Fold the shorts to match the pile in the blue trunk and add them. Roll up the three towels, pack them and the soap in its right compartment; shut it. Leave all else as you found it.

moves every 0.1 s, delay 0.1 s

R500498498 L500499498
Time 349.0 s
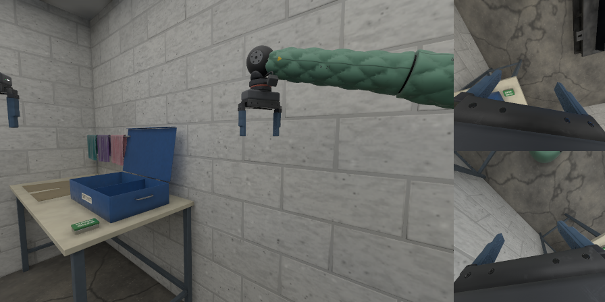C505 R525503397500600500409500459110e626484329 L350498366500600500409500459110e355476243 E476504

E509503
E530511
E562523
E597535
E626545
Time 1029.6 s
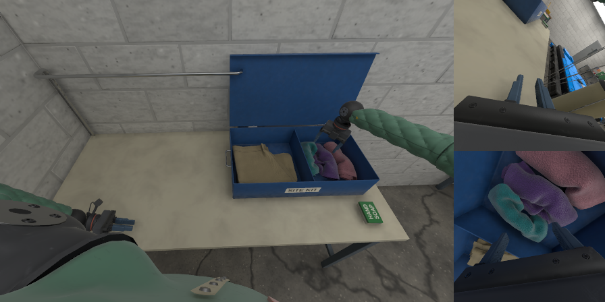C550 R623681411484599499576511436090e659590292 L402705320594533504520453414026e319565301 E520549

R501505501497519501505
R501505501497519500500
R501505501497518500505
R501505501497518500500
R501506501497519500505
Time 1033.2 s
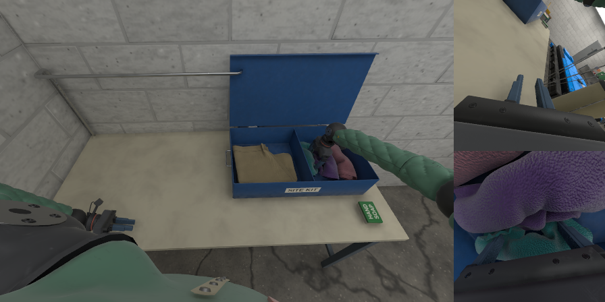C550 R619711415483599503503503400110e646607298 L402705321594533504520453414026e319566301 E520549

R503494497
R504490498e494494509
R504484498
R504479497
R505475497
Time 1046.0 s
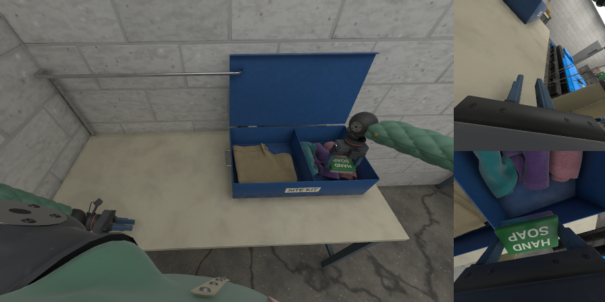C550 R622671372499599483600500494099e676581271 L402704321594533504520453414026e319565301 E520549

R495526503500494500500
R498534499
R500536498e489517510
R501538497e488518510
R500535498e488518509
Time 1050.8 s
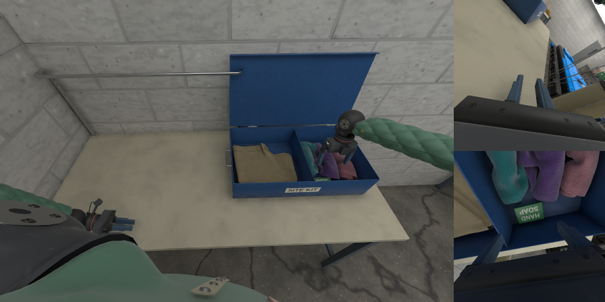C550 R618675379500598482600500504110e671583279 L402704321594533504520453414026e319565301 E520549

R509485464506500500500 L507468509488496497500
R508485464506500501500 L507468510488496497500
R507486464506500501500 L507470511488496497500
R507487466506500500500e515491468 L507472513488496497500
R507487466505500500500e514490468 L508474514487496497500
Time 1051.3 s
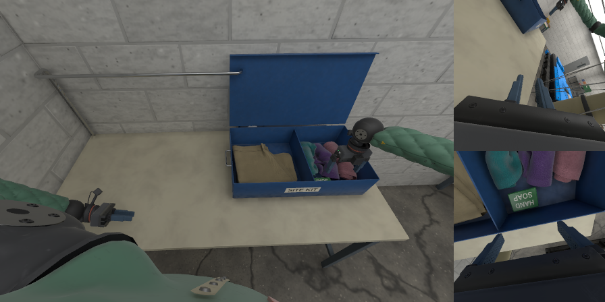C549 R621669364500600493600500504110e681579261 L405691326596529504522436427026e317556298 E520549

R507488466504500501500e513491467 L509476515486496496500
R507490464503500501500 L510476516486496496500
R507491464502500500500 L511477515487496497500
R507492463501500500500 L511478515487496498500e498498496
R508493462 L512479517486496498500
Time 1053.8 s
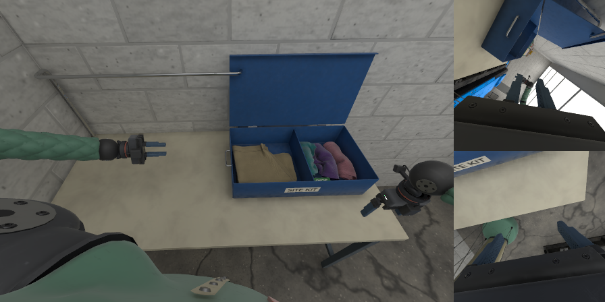C549 R630659315500600500600500504110e693568211 L438647379598514514506410543029e318556302 E520549

L515488522487496496500
L515489522487497496500
L516488523487497496500
L515489522487497496500
L515489522486497496500
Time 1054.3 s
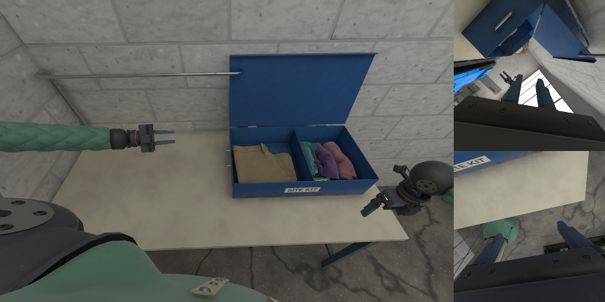C549 R630659315500600500600500504110e693568211 L446642391598510517497423563029e321562308 E520549

L513490522487497496503
L513490522487497495500
L513491522487497495500e511511519
L512490523487497495500e511511518
L512490524486497495500e512511519
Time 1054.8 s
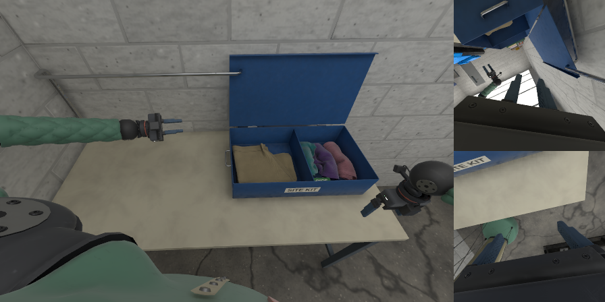C549 R630659315500600500600500504110e693568211 L453638403598507520488441580032e325567314 E520549

L513491524486497495500e512513518
L513491523487497495500
L513491523487497494500
L513492524487498494500
L514492524487498495500
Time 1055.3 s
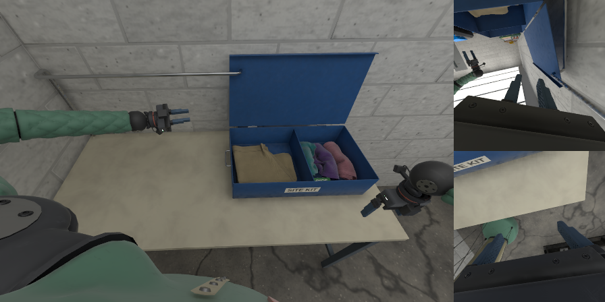C550 R630659314500600500600500504110e692568210 L459633416597503523479463591032e329572321 E520549

L515492524487498495500
L515492524488498495500
L517493525488498495503
L518492526488498495500
L520493526488498496500
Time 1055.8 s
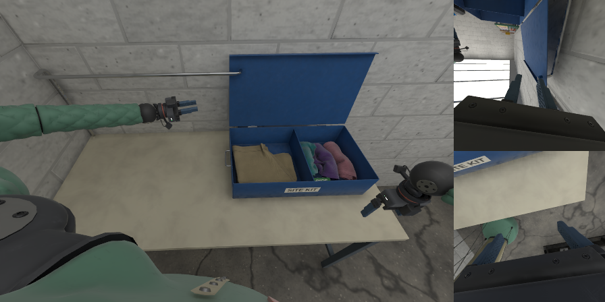C550 R630659314500600500600500504110e692568210 L467630430597499526474487596032e336577330 E520549

L522493526489499497500
L525493526490499497500e526505529
L528494526490499498500e528505530
L531494524491499500500
L533495523492499502500
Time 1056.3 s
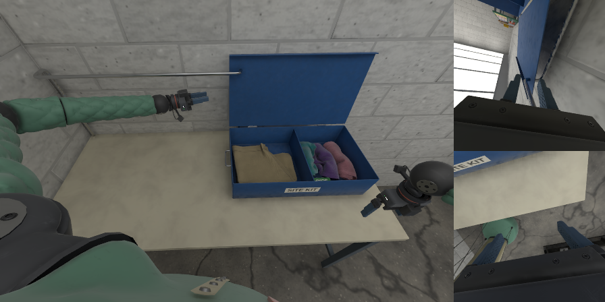C550 R630659314500600500600500504110e692567210 L478628444596499528472508596035e346580341 E520549

L531495521493498503500
L520496512
L507497503498499501500
L499498499
L498498498500500500500
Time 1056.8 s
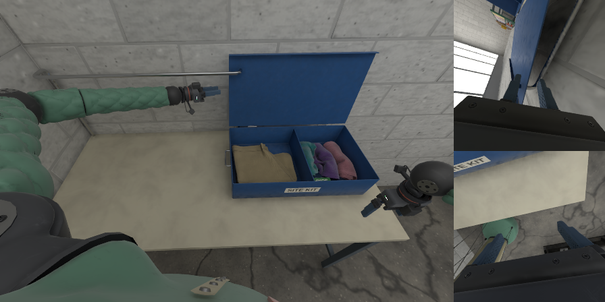C550 R629659314500600500600500504110e692567209 L490626452595505529470517594035e354580350 E520549

hold
L500499499
hold
L500499499
hold
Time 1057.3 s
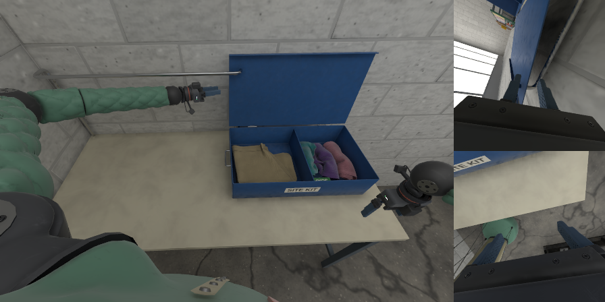C550 R630659314500600500600500504110e692567210 L490626453595505529470517594035e355580350 E520549

hold
hold
L508499501
L517500503
L523500505
L523499505
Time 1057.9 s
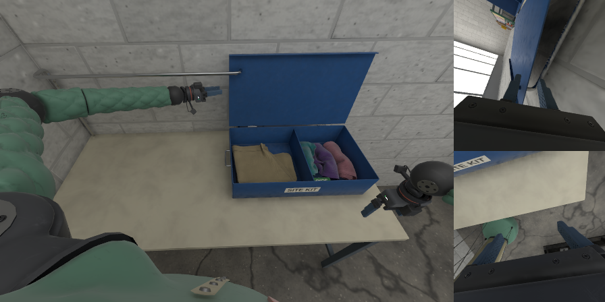C550 R630659314500600500600500504110e692567210 L494627453596505529470517594035e357581352 E520549

L521499505
L522499504
L520499504
L520498503
L512499502
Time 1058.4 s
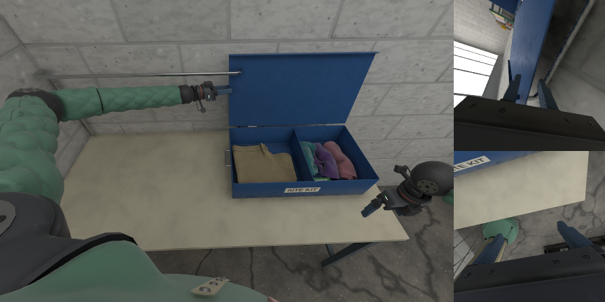C550 R629659314500600500600500504110e692567209 L505627456596505529471517594035e364583357 E520549

hold
L499499499
hold
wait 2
L499498499
L499498499
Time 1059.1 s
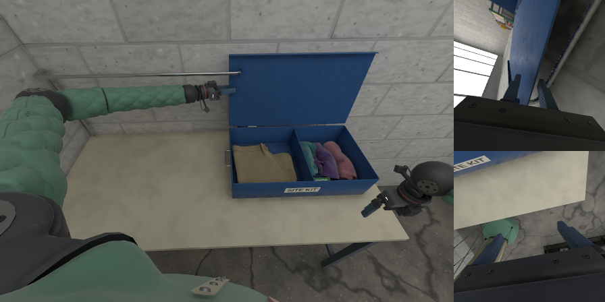C550 R629659314500600500600500504110e692567209 L508627457595505529470517594035e367584358 E520549

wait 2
L499498495502500500500
L499497491504500500500
L499497489505500500500
L500497489505500500500
L500498489505500500500
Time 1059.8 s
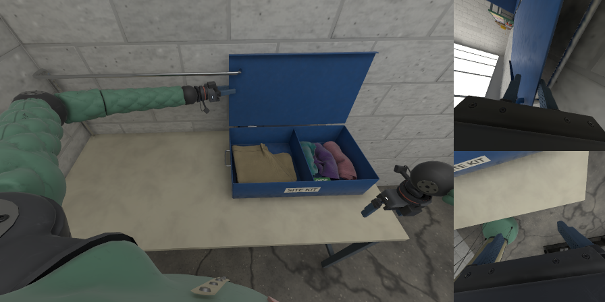C550 R629659314500600500600500504110e692567209 L508627455595503530470512595036e365585357 E520549

L501497487505501500497
L501497487
L501497487502501500500
hold
hold
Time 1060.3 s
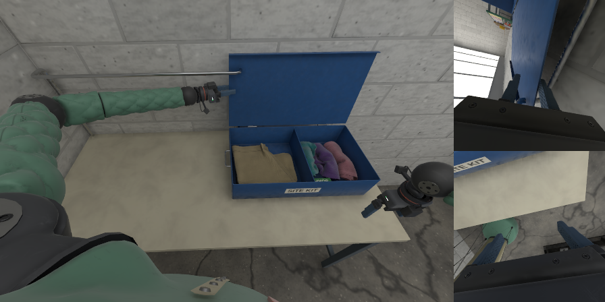C550 R629659312500600500600500504110e692567206 L507627452595502530469507595038e364587353 E520549

L501497487501501500506
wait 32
L501497486
L501497485502502499500
L501497485503502499500
L501497484
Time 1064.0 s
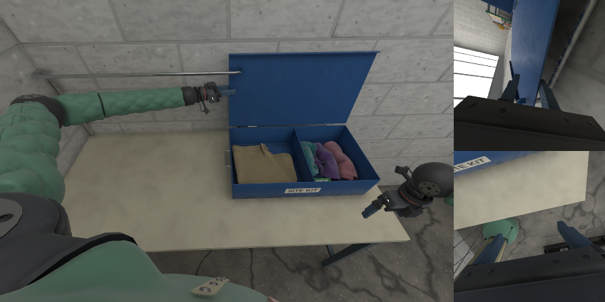C550 R629659312500600500600500504110e692567206 L507626452595503531469508595040e363587352 E520549

L501497483503501500500
L501497482
hold
L501496482502502499490
hold
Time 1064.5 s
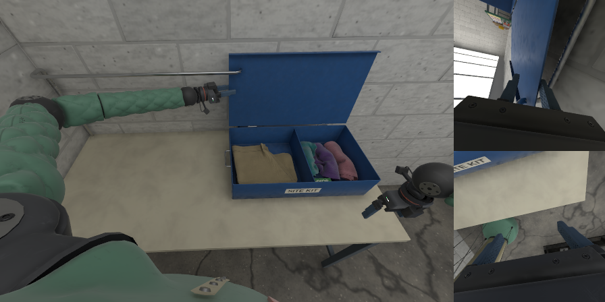C550 R629659311500600500600500504110e692567205 L507626451595502531469506595041e363588351 E520549

L501496482502502500495
hold
L501496481
hold
hold
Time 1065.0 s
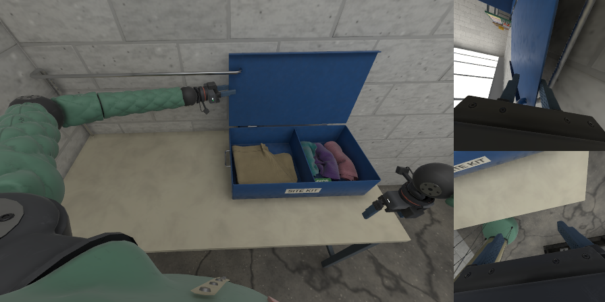C550 R629658311500600500600500504110e692566204 L507626451595503531469506595041e363587351 E520549

hold
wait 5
L501496482503502499500
L501496481
L501496480503502499500
L501496479
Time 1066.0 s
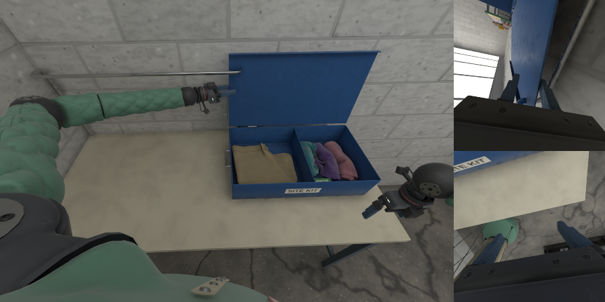C550 R629658311500600500600500504110e692567204 L507626451595502531469506595041e362588351 E520549

L501496478504502500500
L501496478504502500504
L501496496500500500510
L501496496500500500500
L499497500501500500494
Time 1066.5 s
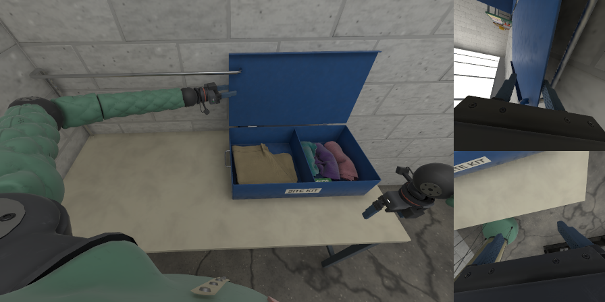C550 R629658311500600500600500504110e692566204 L508626450595502531469505595053e362588351 E520549

hold
hold
L502502497501501500493
hold
L493499495500500500506
